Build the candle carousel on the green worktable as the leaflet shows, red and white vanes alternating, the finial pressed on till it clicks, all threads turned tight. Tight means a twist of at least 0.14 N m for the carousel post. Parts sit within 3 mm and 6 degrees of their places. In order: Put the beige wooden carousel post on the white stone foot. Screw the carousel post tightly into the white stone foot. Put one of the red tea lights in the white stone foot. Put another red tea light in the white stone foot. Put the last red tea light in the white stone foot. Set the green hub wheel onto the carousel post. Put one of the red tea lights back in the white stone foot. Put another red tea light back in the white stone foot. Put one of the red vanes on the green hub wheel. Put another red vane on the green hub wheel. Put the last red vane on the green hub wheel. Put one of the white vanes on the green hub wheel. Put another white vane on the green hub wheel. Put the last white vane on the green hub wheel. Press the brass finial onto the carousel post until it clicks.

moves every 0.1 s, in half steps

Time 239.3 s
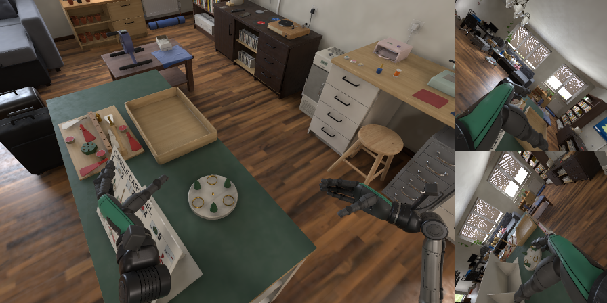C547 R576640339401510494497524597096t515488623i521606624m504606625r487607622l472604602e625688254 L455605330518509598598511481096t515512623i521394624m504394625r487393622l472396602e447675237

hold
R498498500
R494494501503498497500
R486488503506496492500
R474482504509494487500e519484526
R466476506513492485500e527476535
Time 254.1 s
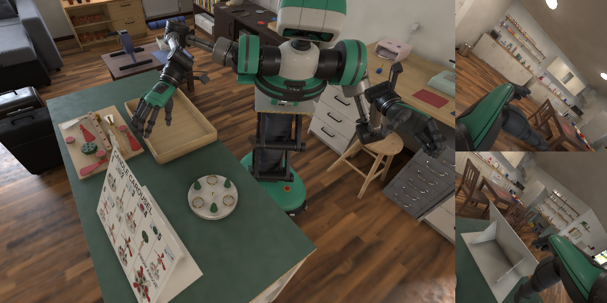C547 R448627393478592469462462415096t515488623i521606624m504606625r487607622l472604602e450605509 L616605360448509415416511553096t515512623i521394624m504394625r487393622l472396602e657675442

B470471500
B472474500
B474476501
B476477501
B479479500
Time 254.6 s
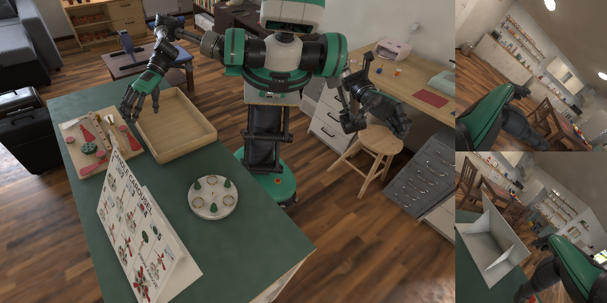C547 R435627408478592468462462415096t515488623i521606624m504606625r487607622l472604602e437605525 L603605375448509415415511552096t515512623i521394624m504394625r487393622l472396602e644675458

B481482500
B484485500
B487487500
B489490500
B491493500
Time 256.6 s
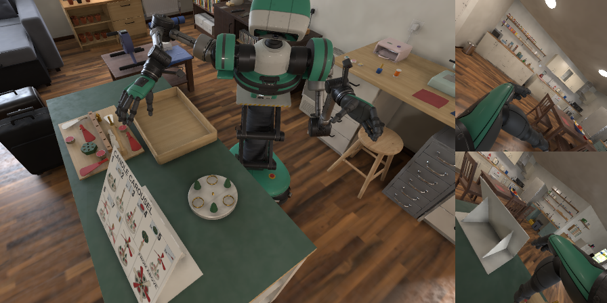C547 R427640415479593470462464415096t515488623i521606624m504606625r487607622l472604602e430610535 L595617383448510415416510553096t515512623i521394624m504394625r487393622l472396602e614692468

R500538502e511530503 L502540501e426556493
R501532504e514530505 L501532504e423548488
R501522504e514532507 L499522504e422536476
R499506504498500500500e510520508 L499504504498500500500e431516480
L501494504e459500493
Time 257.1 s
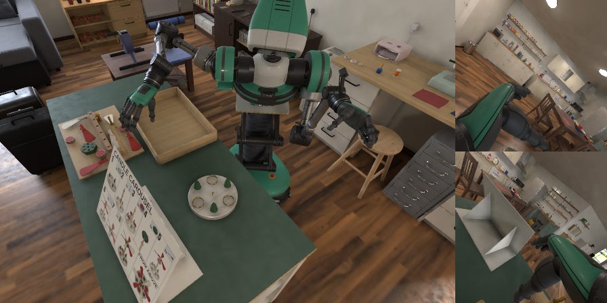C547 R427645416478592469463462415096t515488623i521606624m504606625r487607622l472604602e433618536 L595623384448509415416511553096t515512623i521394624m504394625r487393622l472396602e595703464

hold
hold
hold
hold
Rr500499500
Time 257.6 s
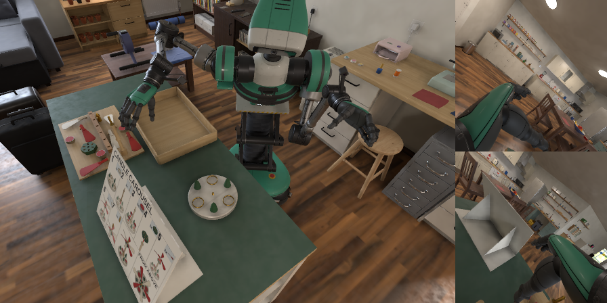C547 R427645416478592469463462415096t515488623i521606624m504606625r487607622l472604602e433617537 L595622384448509415416511553096t515512623i521394624m504394625r487393622l472396602e593703464

Ri501500500m501500500r500480501l501492504
Ri502500500m502500500r501448487l503463506
Ri502500500r502439457l507440486
Rr502461448l506449460
Rr502488463l507477456
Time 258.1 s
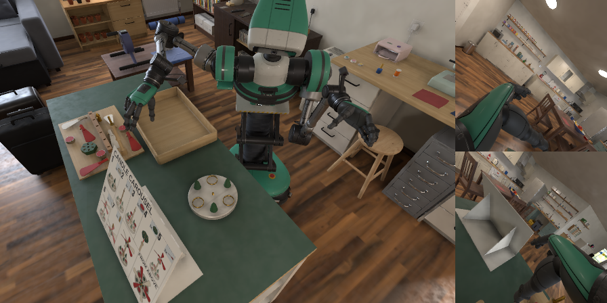C547 R427645416478592469462462415096t515488623i523606624m506606625r490540575l480539578e433617536 L595622384448509415416511553096t515512623i521394624m504394625r487393622l472396602e593703464

Rr501499489l501496475
Rr500500498l500500492
Rt500502501i500494501m500497500r500500497l500501495
R494498501502500501500t500508501i500489501m500492500 L496498501500502498500e511500495
R484496502507500502500t500511501i500486500m500488500l500500498 L490494500499504494500e527500491
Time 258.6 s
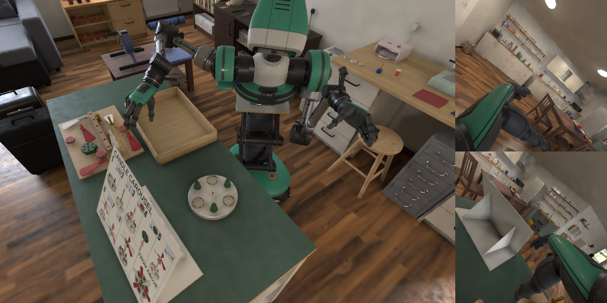C547 R426645417478593470463463415090t515493624i523596625m506600625r490540566l479539560e433617536 L595622384447509415416512553096t515512623i521394624m504394625r487393622l472396602e594703464

R470496503514500505500t500513501i501488500m500488500 L484490500499506488500e542498486
R460494504520498505500t500512500i501488500m500488500 L477490497498510482500e555494482
R448492504527496508500t500512500i500488500m500488500 L468490495499514478500e565490480
R440492506531494507500t500511500i500495500m501488500 L461490493498518474500e572484474
R439492511534492504500t500504500i500496500m501495500 L459488493497518470500e580474474
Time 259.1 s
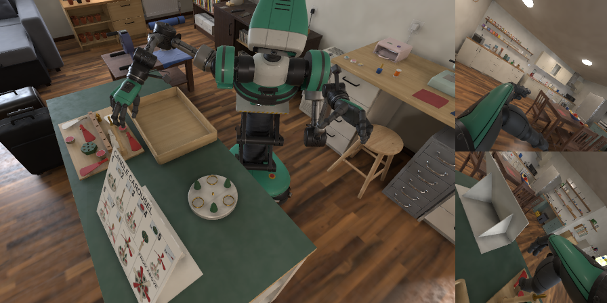C547 R413643419473596491468482407053t515512625i524580625m506581625r490540566l479539560e431617530 L586620383441519422427529562096t515512623i521394624m504394625r487393622l472396602e609701459

R441494512533488502500t500503500m500495500 L458492496498518467500e583468476
R448494515531482501500t500503500 L461492499498520467500e563466479
R456498515530478497500t500504500i500499500 L463496499498520467500e539472482
R463498515527476493500t500504500i500497500m500498500 L465498498498518467500e529474483
R469498516524474490500t500512498i499493499m500494498r500501498l500500498 L468500497498518467500
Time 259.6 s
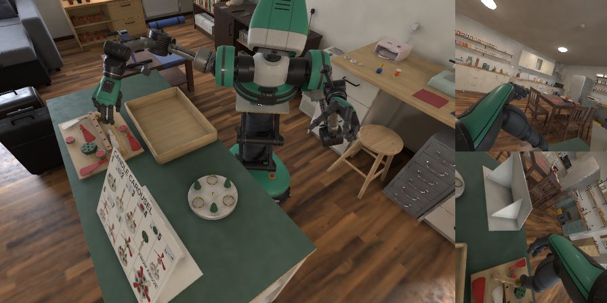C547 R400642423476596513486510401044t515517624i524576625m506577625r490540566l479539560e428620520 L576620383437538432451549572096t515512623i521394624m504394625r487393622l472396602e624693453

R473498515519472487500t499500500i500501500m500501500r500501500l500500499 L471502499498518467500
R477500516515470486500t500497500i500503500m500502500l500500501 L473502500498516466500
R480500517511468485500m500503501r500500501l500500501 L477504499498516466500
R481500517506466484500 L480506501498516467500
R483502516504466485500 L484508500498516467500
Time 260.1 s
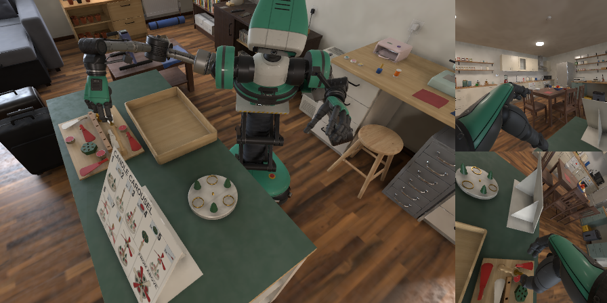C547 R395642428484597517518520404046t515516624i524577625m506577625r490540566l479539560e426623512 L569622383442556441481561577096t515512623i521394624m504394625r487393622l472396602e630685449

R485502516500466484500 L486510501498516467500
R485500516496466484500 L490510500498516467500
R485500516492468485500 L494510501498516467500
R485502516488470486500 L498510500498516466500
R485502516488470486500 L500512502498516466500
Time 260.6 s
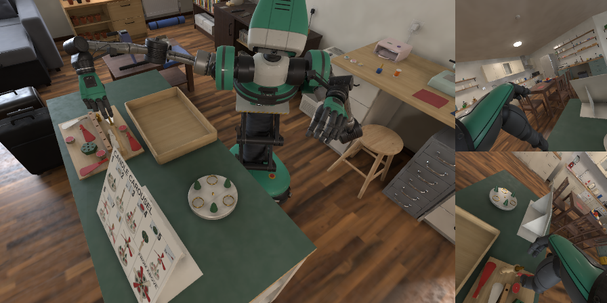C547 R391643431494600508549509413046t515516624i524577625m506577625r490540566l479539560e426624508 L568625383455572447513564576096t515512623i521394624m504394625r487393622l472396602e636678447

R487502515489474488500 L505512503500516467500
R491500513489480490500 L509510502500516467500
R496502507492488494500 L515510501500516467500
R497500505495492497500 L519510502500516467500
L523510503500516467500
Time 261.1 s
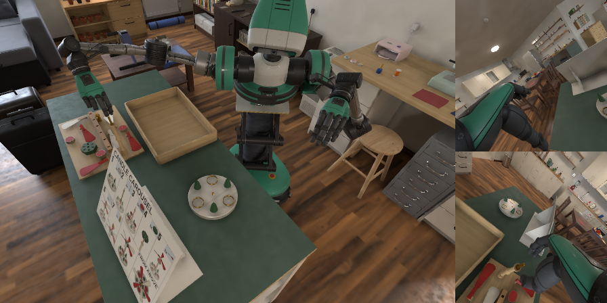C547 R390643433500600500562500421046t515516624i524577625m506577625r490540566l479539560e426624505 L572629384472584453543555572096t515512623i521394624m504394625r487393622l472396602e641671445

L526508506503518468500
L532506505503518470500
L532504507501516471500
L530504505502514475500
L526500506502512481500
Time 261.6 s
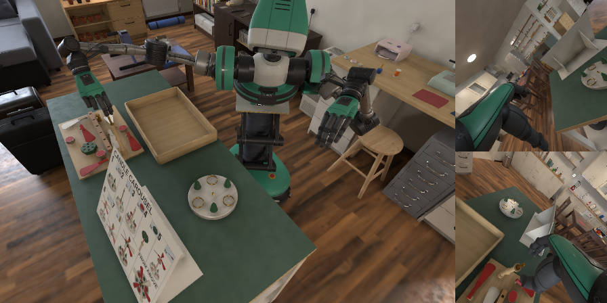C547 R390643433500600500562500421046t515516624i524577625m506577625r490540566l479539560e426624505 L580631385488590458566539564096t515512623i521394624m504394625r487393622l472396602e646664446

L519500504501508487500
L511500503500504492500
L506500501501502496500
hold
hold
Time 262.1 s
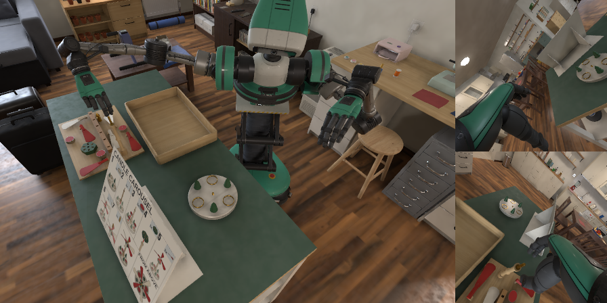C547 R390643433500600500562500421046t515516624i524577625m506577625r490540566l479539560e426624505 L583631386492591458570535562096t515512623i521394624m504394625r487393622l472396602e648663446

hold
R501510498t500504500i500496500m500496500
R502520493t500505500i500498500m500498500
R502534491499498502500t500502500m500498500
R502544491t500501500i500499500m500499500
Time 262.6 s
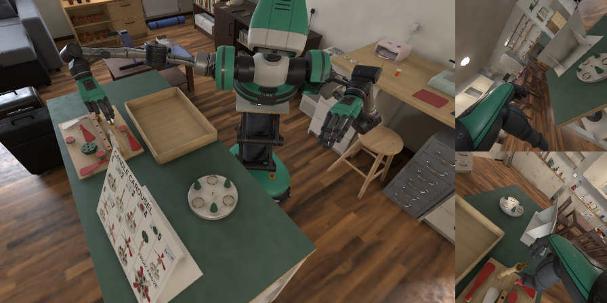C547 R390649432499600499562500422040t515520624i524575625m506575625r490540566l479539560e425627506 L583631385492591458570535562096t515512623i521394624m504394625r487393622l472396602e648663446

R501548494t500506499i500497500m500496499r500500499l500500499
R501548498t500501500i500500501m500499500r499500500l501500500
R501548498t500505500i500498500m500497500r500500499l500500499
R501544498t500497501i500499500m500501501r500500501l500500501
R502534500m500501500
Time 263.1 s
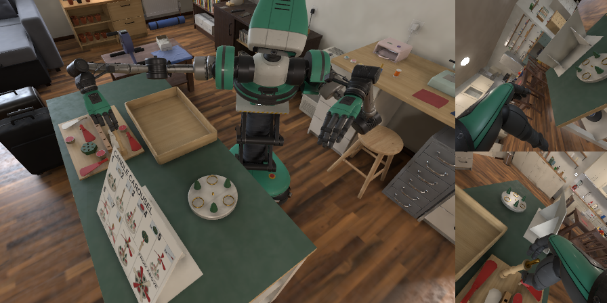C547 R390661431499600499562500422035t515522624i524573625m506572625r490540566l478539560e423643505 L583631386492591458570535562096t515512623i521394624m504394625r487393622l472396602e648663446

R500524500
R500512502i500501500
hold
hold
Rt500504500i500497500m500497500
Rt500506500i500495500m500495500
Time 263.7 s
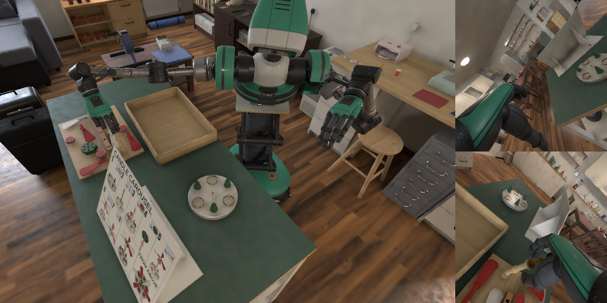C547 R390664431499600499562500422036t515521625i524573625m506573625r490540567l478539560e424648504 L583631386492591458570535562096t515512623i521394624m504394625r487393622l472396602e648663446

Rt500506500i500495500
Rt500505500i500495500m500495500
Rt500505500i500495500m500495500
Rt500505500i500495500m500495500
Rt500505500i500494500m500495500
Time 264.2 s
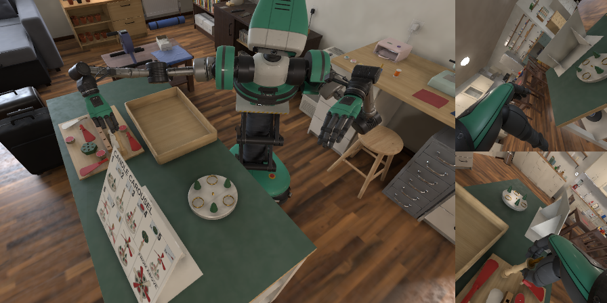C547 R390664431499600499562500422019t516530625i524564626m506564625r490540567l478539560e424648504 L583631386492591458570535562096t515512623i521394624m504394625r487393622l472396602e648663446

Rt499505500i500494500m500495500
Rt499505500i500494500m500495500
Rm500495500
Rt500500499i500499499m500495500
Rt501504499i499497499m500499500
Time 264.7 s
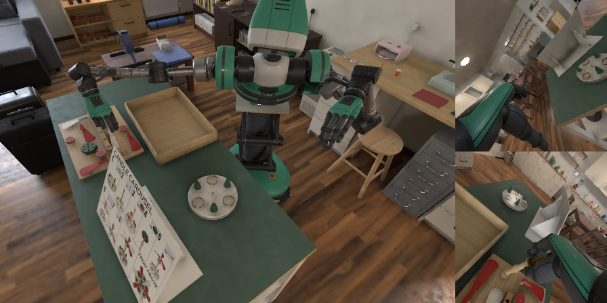C547 R390664431499600499562500422010t514533625i524559626m506557626r490540567l478539560e424648504 L583631386492591458570535562096t515512623i521394624m504394625r487393622l472396602e648663446

Rt501509498i499495499m500499499r500500499l501500499
Rt501514496i499493498m500497498r500500497l501500497
Rt502515495i499491497m500494497
Rr500500497l501500497
Ri498490497r500500497l501500497
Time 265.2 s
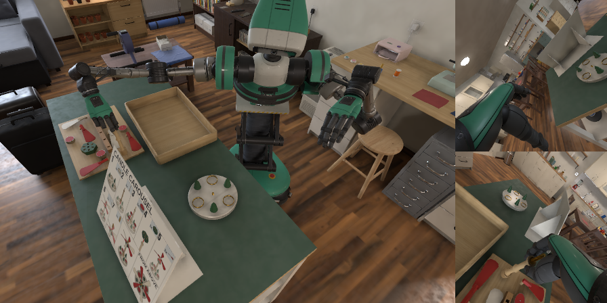C547 R390664431499600499562500422005t514537624i525559626m506556625r490540563l479539557e424648504 L583631385492591458570535562096t515512623i521394624m504394625r487393622l472396602e648663446

Rt502512496r500500497
Rr500500497l500500498
Rr500500497l500500498
hold
Rt502511497i497491497r500501498l500501498
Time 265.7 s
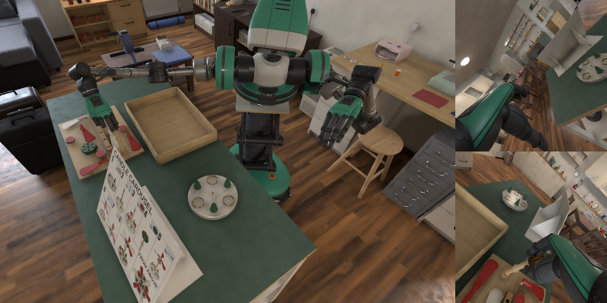C547 R390664431499600499562500422005t514537624i525559626m506556625r491540559l479539553e424648504 L583631385492591458570535562096t515512623i521394624m504394625r487393622l472396602e648663446

Rt502510497i497492497m499496498
Rt502509497m499497498r499501498e500508492
R500498500t502509498i498493498l500501499
R501496498t502508498i499493498m500498499r500501499e502508491
R502492500r500502499l500501499
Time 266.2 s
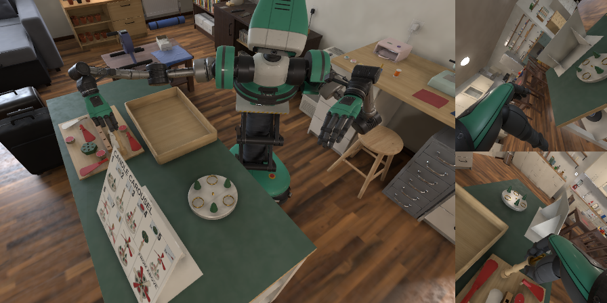C547 R390663431499600499562500421006t515537624i524559626m506556625r490542557l478541551e424649503 L583631385492591458570535562096t515512623i521394624m504394625r487393622l472396602e648663446

R502486500t501507498l500501500
R500476500
R504468499500498500500e499476496
R511462495500494500500e503492479
R525460486500490500500e504500466
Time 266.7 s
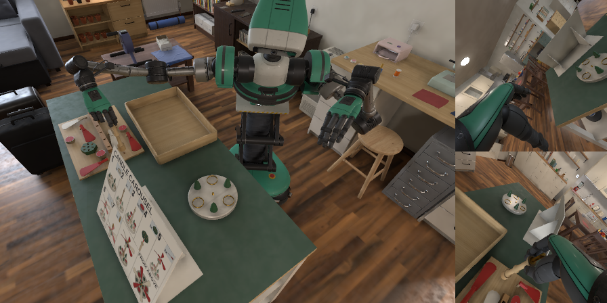C547 R391656430499600499564500423006t514537624i525559626m506556625r490543556l478542551e424645501 L583631386492591458570535562096t515512623i521394624m504394625r487393622l472396602e648663446

R543460475500486500500
R560464469499480502500e504502464
R577470461499472502500e507500469
R590474455500468500500e509498461
R595474452500466498500e511494454
